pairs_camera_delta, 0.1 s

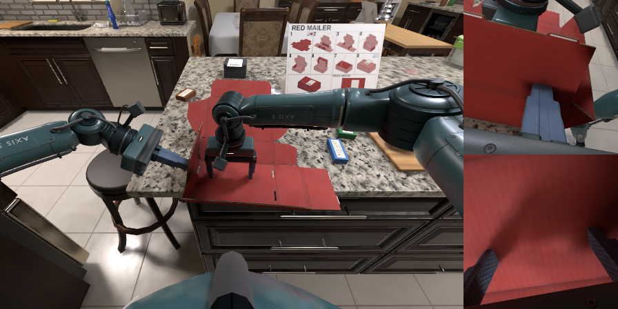R -3 54 554, 0 70 72, -100 -2 2, 100. L -112 23 468, 88 38 27, -7 68 -73, 0. Base. Head 0 43. Camera 1347, 0 -73 -68

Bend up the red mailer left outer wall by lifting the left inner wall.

R: position x=+0 y=+14 z=+7 rotation rx=-0.8 ry=+0.0 rz=-0.2 grip=+1 | L: position x=-15 y=+1 z=+1 rotation rx=+0.0 ry=+0.3 rz=+0.3 | base forward=+0 left=+0 turn_left=+0.0
